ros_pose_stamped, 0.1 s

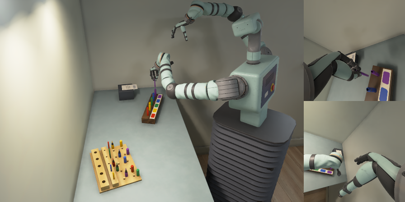R 490 19 496, 0 0 -100, 100 0 0, 81, tips 13 -10 103, 18 89 104, 3 90 105. L 657 52 186, -1 1 -100, -99 11 1, 0, tips 13 -31 105, 20 -43 106, 6 -44 106. Base. Camera -313 1270 934, 55 -66 -51, -78 -63 -2
right_pose: {position: {x: 0.4901, y: 0.0194, z: 0.4958}, orientation: {x: 0.708, y: 0.707, z: 0.001, w: 0.001}}
right_gripper: {position: 0.0806}
right_thumb: {thumb_x: 0.0126, thumb_y: -0.0103, thumb_z: 0.1033}
right_index: {index_x: 0.0178, index_y: 0.0890, index_z: 0.1043}
right_middle: {middle_x: 0.0034, middle_y: 0.0896, middle_z: 0.1053}
left_pose: {position: {x: 0.6574, y: 0.0519, z: 0.1863}, orientation: {x: 0.665, y: -0.747, z: -0.006, w: 0.001}}
left_gripper: {position: 0.0000}
left_thumb: {thumb_x: 0.0133, thumb_y: -0.0314, thumb_z: 0.1046}
left_index: {index_x: 0.0204, index_y: -0.0427, index_z: 0.1055}
left_middle: {middle_x: 0.0059, middle_y: -0.0437, middle_z: 0.1055}
base: {forward: 0.0000, left: 0.0000, turn_left: 0.000}

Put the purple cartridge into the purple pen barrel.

right_pose: {position: {x: 0.4901, y: 0.0194, z: 0.4958}, orientation: {x: 0.707, y: 0.707, z: 0.001, w: 0.001}}
left_pose: {position: {x: 0.6639, y: 0.0371, z: 0.1817}, orientation: {x: 0.654, y: -0.756, z: -0.001, w: -0.003}}
left_thumb: {thumb_x: 0.0132, thumb_y: -0.0351, thumb_z: 0.1037}
left_index: {index_x: 0.0200, index_y: -0.0417, index_z: 0.1049}
left_middle: {middle_x: 0.0054, middle_y: -0.0413, middle_z: 0.1045}
